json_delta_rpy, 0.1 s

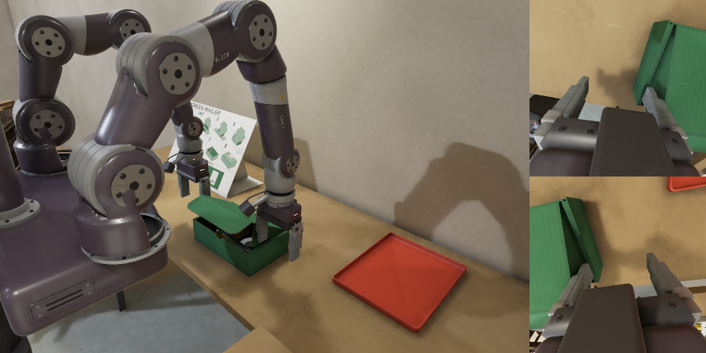R 405 -187 902, 1 1 -100, 4 -100 -1, 92. L 390 146 902, 1 0 -100, 4 -100 0, 92. Base. Camera -101 -657 1396, 63 65 -41, 72 -69 2

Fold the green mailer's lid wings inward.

{"right": {"position": {"x": 0.3, "y": 0.1, "z": -1.9}, "grip": 1.00}, "left": {"position": {"x": -0.8, "y": 0.8, "z": -2.0}, "grip": 1.00}}
